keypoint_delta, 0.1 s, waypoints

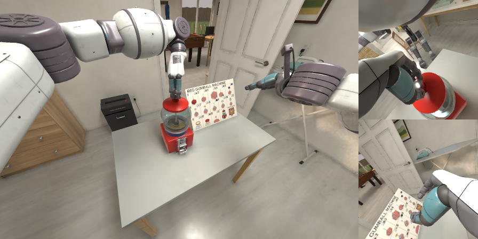R 335 236 493, -35 57 74, 91 0 42, 27, tips 21 25 153, 22 92 155, 9 54 93. L -18 281 509, 2 100 0, -5 0 100, 24, tips 22 -35 153, 34 -80 154, 9 -79 154. Base. Head 0 41. Camera 1378, 0 66 75, 100 0 0

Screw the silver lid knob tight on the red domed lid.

R500500499495500498503500502t500500500i500500500m500501499 L503500499508499486483499518t500499500i500499500m500499500 B500499500 E504501
